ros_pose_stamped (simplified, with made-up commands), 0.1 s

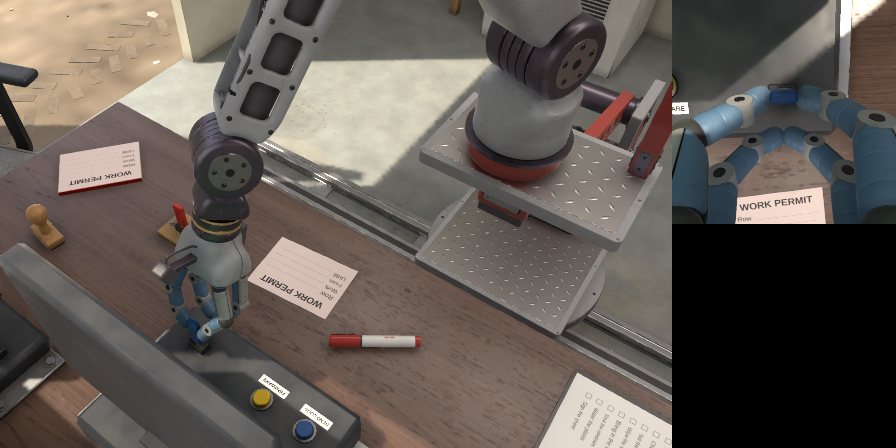R 855 -183 106, 32 -2 -95, 1 -100 2, 16, tips 19 -16 145, 18 16 146, -18 6 146, -18 -7 146. Camera 1105 219 802, -53 -39 -75, -59 80 0
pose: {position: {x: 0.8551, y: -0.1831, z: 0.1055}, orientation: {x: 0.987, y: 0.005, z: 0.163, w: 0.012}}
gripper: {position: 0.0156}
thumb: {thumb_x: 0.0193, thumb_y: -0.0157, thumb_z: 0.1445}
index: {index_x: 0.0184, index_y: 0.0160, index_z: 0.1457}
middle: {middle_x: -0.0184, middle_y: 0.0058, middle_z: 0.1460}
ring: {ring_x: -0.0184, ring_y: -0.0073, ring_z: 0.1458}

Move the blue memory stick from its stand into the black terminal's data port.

pose: {position: {x: 0.8550, y: -0.1831, z: 0.1055}, orientation: {x: 0.987, y: 0.005, z: 0.160, w: 0.011}}
gripper: {position: 0.0144}
thumb: {thumb_x: 0.0191, thumb_y: -0.0147, thumb_z: 0.1434}
index: {index_x: 0.0184, index_y: 0.0153, index_z: 0.1445}
middle: {middle_x: -0.0184, middle_y: 0.0050, middle_z: 0.1452}
ring: {ring_x: -0.0184, ring_y: -0.0065, ring_z: 0.1451}
